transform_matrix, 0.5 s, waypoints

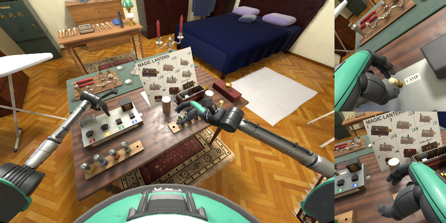R 401 -67 208, 1 74 -67, 100 -2 -1, 52, tips 15 13 124, 24 80 125, 6 80 125, -10 40 66, -21 39 60. L 535 350 87, 0 -2 -100, -81 -59 1, 25, tips 15 -27 124, 24 -67 125, 7 -66 125, -10 -40 65, -22 -40 58. Base. Head 0 50. Camera 75 -21 642, 63 1 -78, 0 -100 -1
right matrix: 0.022 1.000 0.010 0.401 0.672 -0.022 0.741 -0.067 0.741 -0.010 -0.672 0.208; gripper: 0.052; thumb: 0.015 0.013 0.124; index: 0.024 0.080 0.125; middle: 0.006 0.080 0.125; ring: -0.010 0.040 0.066; little: -0.021 0.039 0.060
left matrix: 0.587 -0.809 0.002 0.535 -0.809 -0.587 -0.021 0.350 0.018 0.011 -1.000 0.087; gripper: 0.025; thumb: 0.015 -0.027 0.124; index: 0.024 -0.067 0.125; middle: 0.007 -0.066 0.125; ring: -0.010 -0.040 0.065; little: -0.022 -0.040 0.058
base: 0.000 0.000 0.000
head: -0.001 0.872

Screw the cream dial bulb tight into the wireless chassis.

right matrix: 0.023 1.000 0.010 0.401 0.671 -0.023 0.741 -0.067 0.741 -0.010 -0.671 0.208; little: -0.021 0.040 0.059
left matrix: 0.980 0.197 -0.005 0.536 0.197 -0.980 -0.015 0.351 -0.008 0.014 -1.000 0.087; index: 0.023 -0.068 0.126; ring: -0.010 -0.040 0.066; little: -0.021 -0.039 0.059
